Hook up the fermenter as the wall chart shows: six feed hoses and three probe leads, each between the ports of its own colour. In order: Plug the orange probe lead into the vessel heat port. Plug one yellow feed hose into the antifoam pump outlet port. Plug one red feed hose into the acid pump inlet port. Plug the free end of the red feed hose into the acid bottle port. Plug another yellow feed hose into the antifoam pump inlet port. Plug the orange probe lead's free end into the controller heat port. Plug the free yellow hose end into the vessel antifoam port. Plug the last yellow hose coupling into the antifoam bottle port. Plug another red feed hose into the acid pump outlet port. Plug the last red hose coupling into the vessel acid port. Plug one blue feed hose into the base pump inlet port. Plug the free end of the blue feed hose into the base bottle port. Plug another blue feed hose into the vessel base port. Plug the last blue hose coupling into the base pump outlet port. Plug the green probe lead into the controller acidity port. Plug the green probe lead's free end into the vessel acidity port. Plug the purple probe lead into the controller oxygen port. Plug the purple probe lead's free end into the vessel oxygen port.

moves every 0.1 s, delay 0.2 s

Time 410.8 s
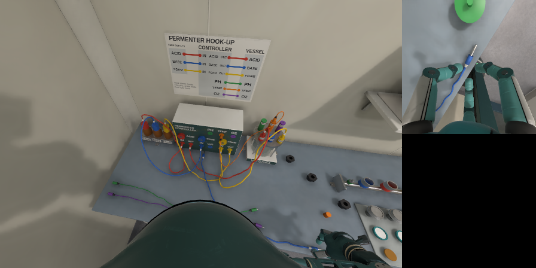C552 R617687252499600500477500403030t500477653i520512652m480511652e548632240

R500520502
R500517501
R500513500
R500509500
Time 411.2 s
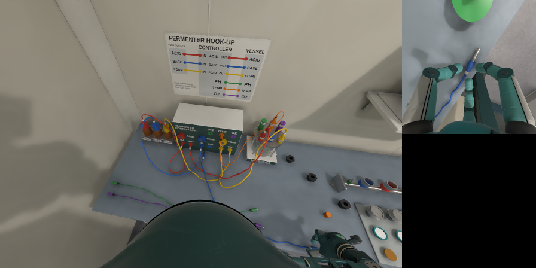C552 R617696253499600500477500403030t500477653i520512652m480511652e548632240

R500507500
R499506500
Rt500503500i498499500m502499500
Rt500505500i497498500m504498500
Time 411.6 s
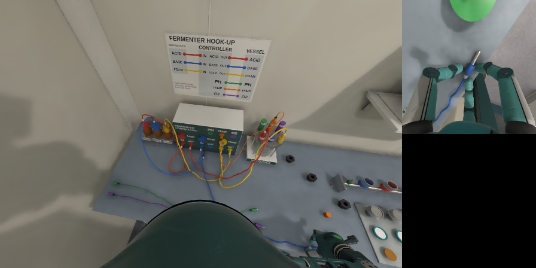C552 R618699253500600501477501403029t500477652i520511652m480511652e549632240

hold
R499506499499500501500t500505500i497498500m503498500
Rt500504501i497498501m503498501
Rt500504501i497498501m503498501
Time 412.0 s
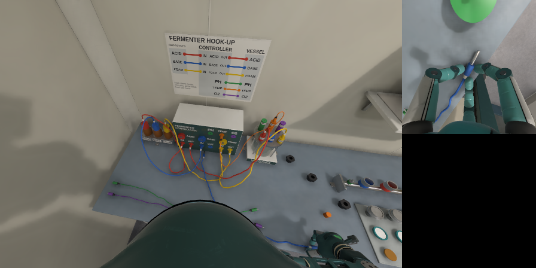C552 R618699253500600501477501403023t500481652i517510652m483510652e549632240

R498506499t500501500i501500500m500500501
Rt500508497i492495496m508495496
Rt500514493i484491491m516491491
Rt500517491i480488488m520488488
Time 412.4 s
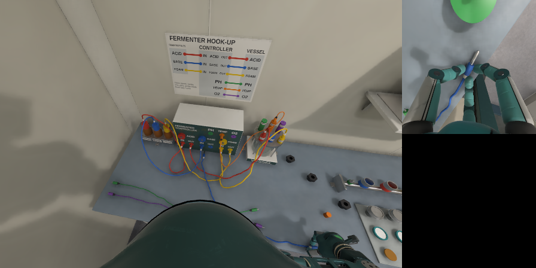C552 R618698253500600501477501403019t500483653i516509653m484509653e550632240

R498505498t500517492i482490489
R498500498i484491491m515491491
R498493499i486492492
R500483500
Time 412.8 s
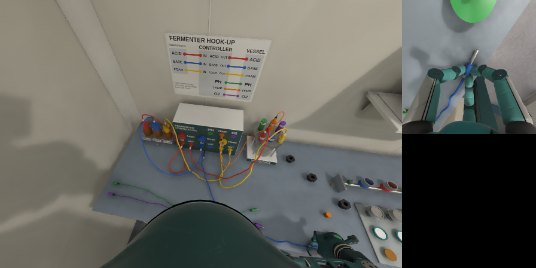C552 R618698253500600501477501403009t500483653i509505649m491505650e549632240

R500477500t500514494i492496496m508496496
R499484500
hold
Rm508495495
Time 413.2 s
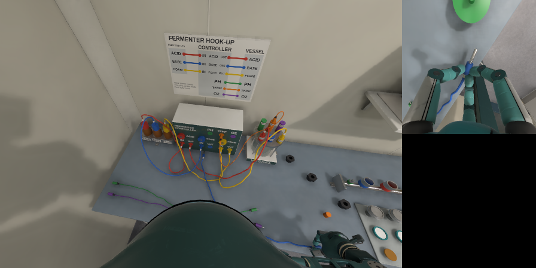C552 R617691253500600500477500403009t500482653i509505650m491505650e548632240

hold
hold
hold
hold
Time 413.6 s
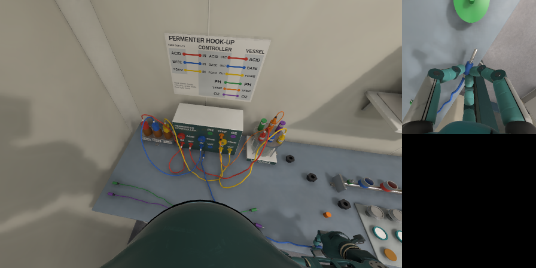C552 R617691253499600500477500403009t500482653i509505650m491505650e548632240

R500499499
R500499499
hold
hold
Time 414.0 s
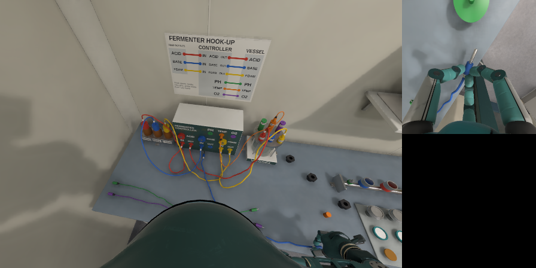C552 R617691252499600500477500403009t500482653i509505650m491505650e548632240

R500486503
R501472505
R503464504500500499500
R506462502500500498500t500515493i490495494m510494494
R510460500500500498500t500514494i492496495m508495495
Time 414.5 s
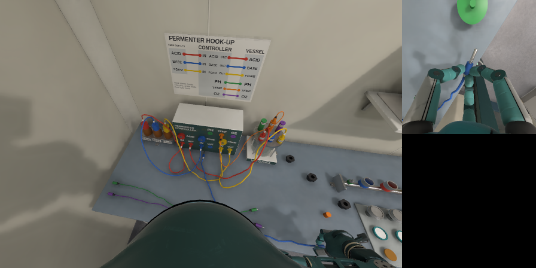C552 R618685254500600500477500403009t500482653i509505650m491505650e548632240

R513460499499500498500
R516461499499500497500
R519461500499500496500
R522463499499500496500
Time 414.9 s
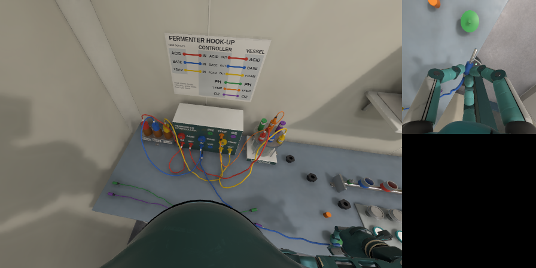C552 R622667254503600499477500403009t500482653i509505650m491505650e553629241

R526466498500500496500
R527470497500500497500
R527474497499500497500
R525480497
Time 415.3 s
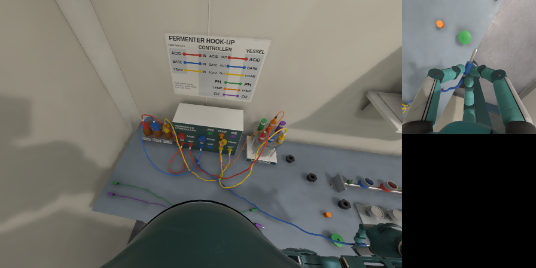C552 R630653253508600498477500403009t500482653i509505650m491505650e562620240

R522484498500500498500
R517488498500500498500
R512493498
R506497498
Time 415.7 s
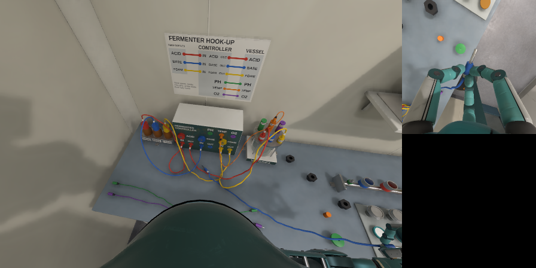C552 R642643252512599498477500403009t500482654i509505650m491505650e570609240

R502499499
hold
hold
hold
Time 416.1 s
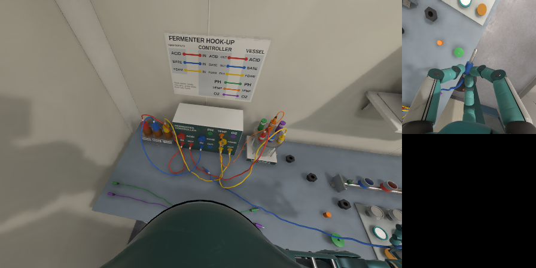C552 R646640251513599498477501403009t500482654i509505650m491505650e573606239

R508494497499500496500
R518488493499499492500
R522484493498500490500
R524482495498500489500
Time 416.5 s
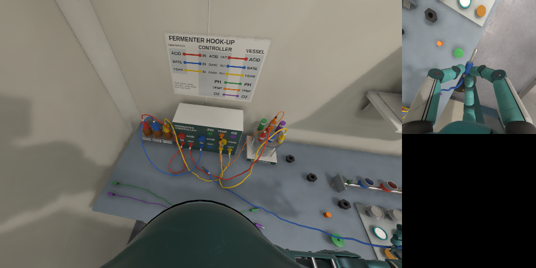C552 R647640251514599497477501403009t500482654i509505650m491505650e573605239

R524481496498500489500
R523480496498500489500
R523479496498500488500
R523480495498500488500
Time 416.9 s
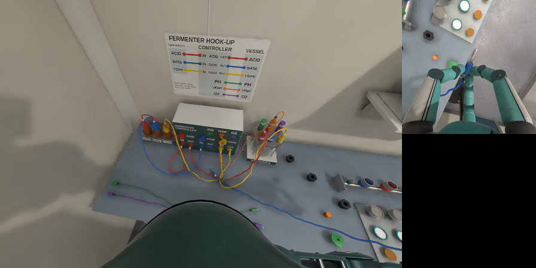C552 R659631248531595494478501403009t500482654i509505650m491505650e575601238

R523481495498500488500
R522482496498500489500
R521483496498500490500t500516492i491495494m510494493
R519485497499500492500t500517491i489494493m512493492
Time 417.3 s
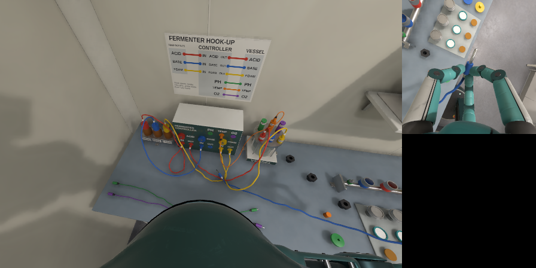C552 R669623246547588492478502402009t500482654i509505650m491505650e577597238

R515489497499500494500t500519490i487493491m513492491
R511491498499500495500t500518491i487493492
R506495499
hold
